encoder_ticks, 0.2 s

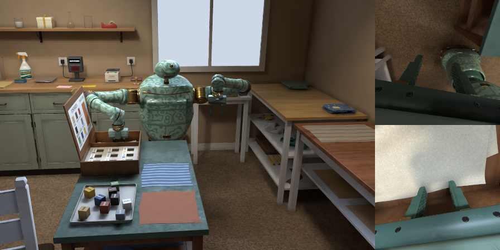R joints 125 57 -111 106 -113 95 18, 544 -296 28, 1 1 -100, 0 100 1, 43. L joints 148 68 -102 122 162 -129 92, 432 306 191, -1 0 -100, -17 -98 0, 56. Torso joints 143. Base. Camera 2429 -72 834, -94 9 -33, 9 100 1
3469,2692,785,3252,767,3130,2258,43,3727,2819,893,3434,3891,579,3095,56,143,0,0,2048

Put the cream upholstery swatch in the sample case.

3467,2693,784,3249,767,3128,2255,43,3727,2816,892,3433,3891,579,3096,56,143,0,0,2048
